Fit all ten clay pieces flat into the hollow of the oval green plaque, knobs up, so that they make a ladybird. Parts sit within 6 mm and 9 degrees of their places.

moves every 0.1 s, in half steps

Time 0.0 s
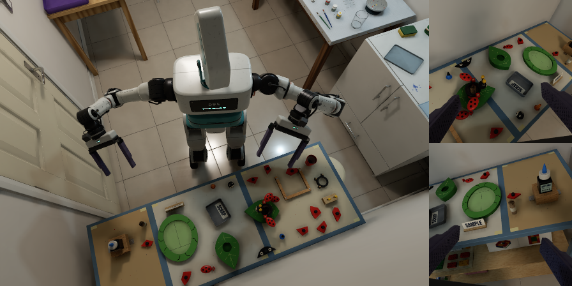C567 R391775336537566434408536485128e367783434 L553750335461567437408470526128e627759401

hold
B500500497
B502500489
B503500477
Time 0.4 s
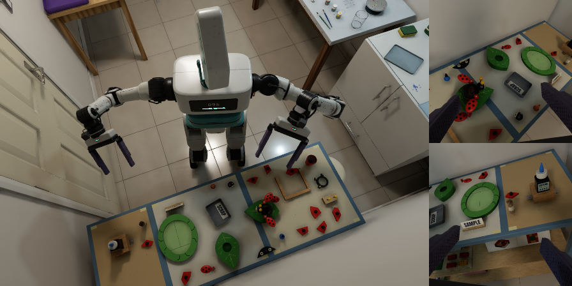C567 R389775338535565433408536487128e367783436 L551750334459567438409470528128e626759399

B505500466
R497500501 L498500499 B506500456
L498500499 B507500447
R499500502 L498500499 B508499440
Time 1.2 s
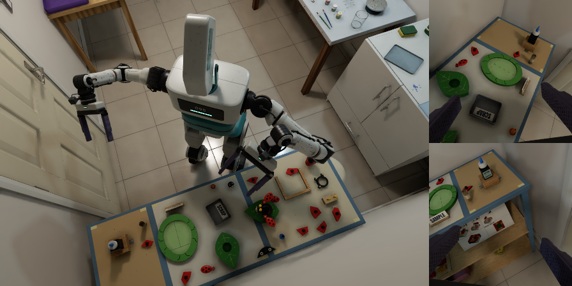C567 R360775375509565425409536521128e375784472 L509750312439567457425470559128e605759348

B510499424
B510499427
B510499431
R500500500 B509499436
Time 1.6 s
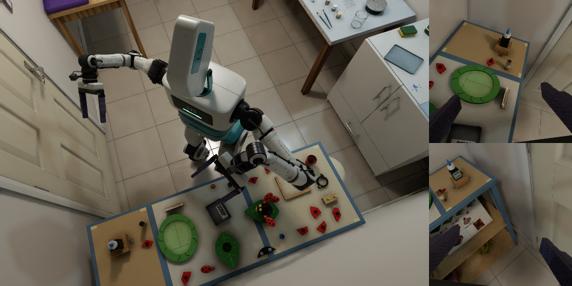C567 R349775402492565425416536541128e386784494 L481750307431567472440470574128e582759321

B508500443
B507500451
B505500460
R501500498 B504500470
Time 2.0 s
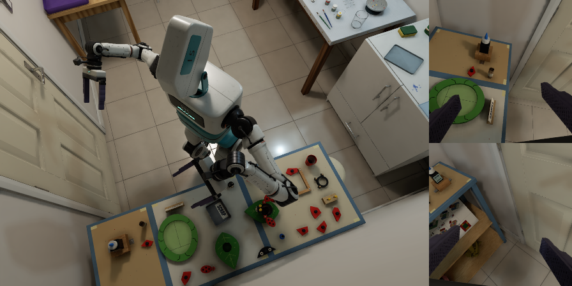C567 R346775420481565427423536552128e397784506 L463750307428567482451470582128e563759305

R501500498 L502500501 B502500481
L503500499 B501500492
R501500498
hold
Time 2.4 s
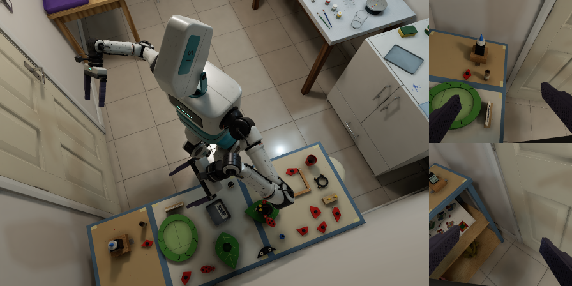C567 R346775423479565427424536554128e399784509 L460750307427567483453470583128e559759302

hold
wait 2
L499502497
L494504490500498500500e502496501
L486506478500496500500e508492502
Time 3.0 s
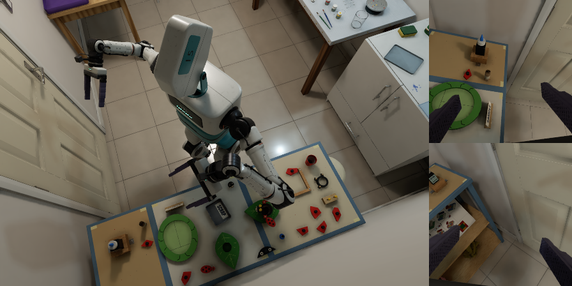C567 R346775423479566427424536554128e399783509 L460750306427567483453470583128e559759302

L480510466499492502500e512490503
L477518454499490502500e517488506
L475524440499488502500e521484508
L477532427495486502500e522480510
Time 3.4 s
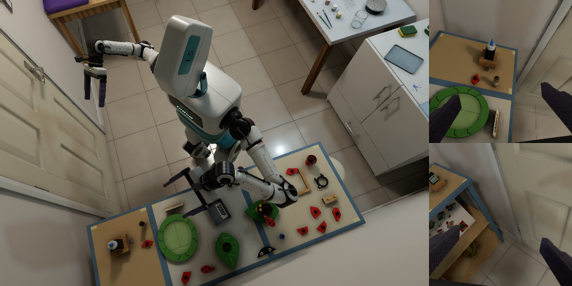C567 R346775423479566427424536554128e399784509 L455754296428566477447470579128e562756303

L484542417493484501500e527484513
L493552408491484500500e528480515
L505560401487482498500e527478517
L517566398486482496500e532478517
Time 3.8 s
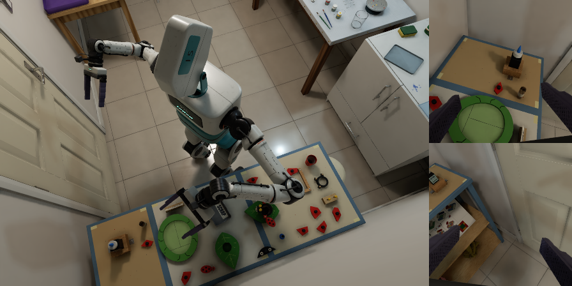C567 R346775423479565427424536554128e399783509 L453765276432564464437475574128e568752306

L531572402485486495500e530480521
L542572407484488492500e529484518
L550572417485490491500e526484519
L553568430485492491500e524486520
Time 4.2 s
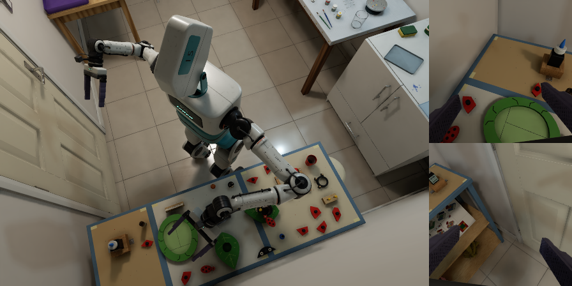C567 R346775423479565427424536554128e399784509 L461781255440563451430488570128e574748310

L552562445486494491500
L549552457489494490500
L541540469493496492500
L530528479495498496500
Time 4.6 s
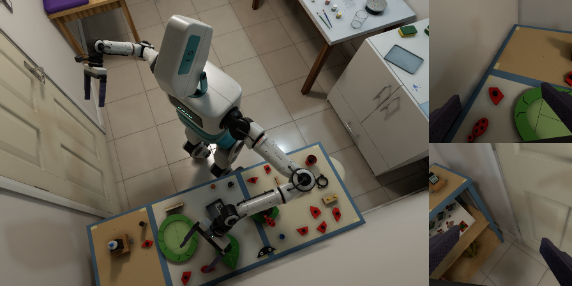C567 R346775423479565427424536554128e399783509 L472793245446563444427498568128e577745314

L518516491497500496500
hold
hold
L497502496500498500460
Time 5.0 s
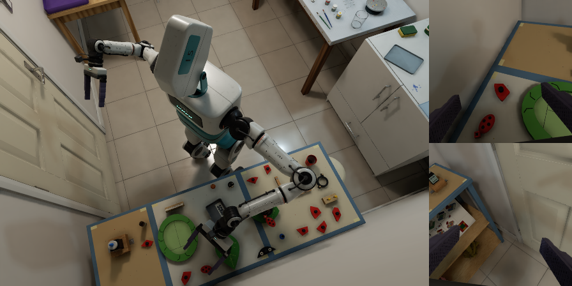C567 R346775423479565427424536554128e399783509 L474795244447563443427500568128e578745314

L483520479500498500460
L468540460500500500460
L454558447500500500460
L450568441500500500460
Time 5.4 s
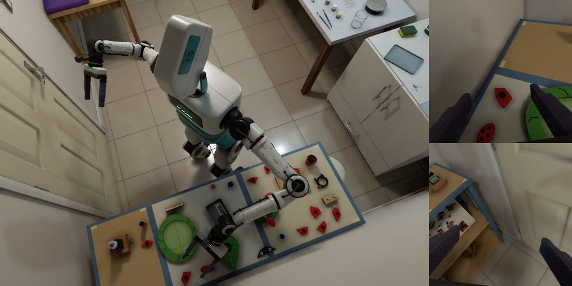C567 R346775423479566427424536554128e399783509 L469801238447563443426500568094e571753308

L452574442499500502469
L459576447
L471570464
L483558481498500499500
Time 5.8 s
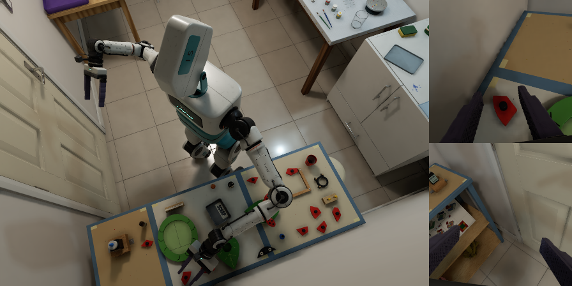C567 R346775423479566427424536554128e399783509 L459820225447563443427499568056e558764303

L494542490
L499530497
L502516501
hold
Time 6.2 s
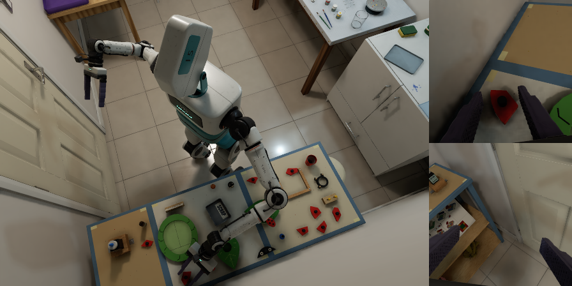C567 R346775423479566427424536554128e399783509 L458827224447562443427500568056e556768303

L500498500
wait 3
L500500500500500500460
L500500500500500500460
L500500500500500500460
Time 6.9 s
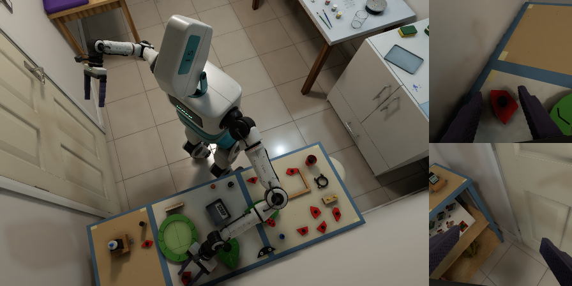C567 R346775423479566427424536554128e399783509 L458827224447562443427500568056e556768303

hold
L500500500500500500460
hold
hold
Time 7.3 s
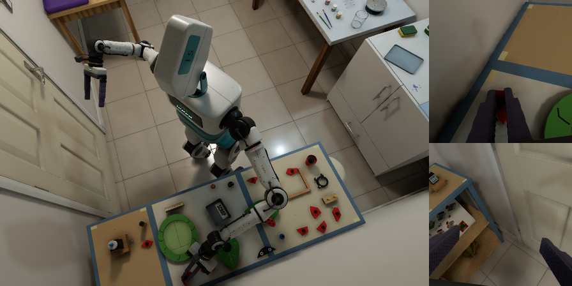C567 R346775423479565427424536554128e399783509 L458827224447562443427500568013e556768303

hold
L500492500500498500500
L500478500500496500500
L501470503500490500500
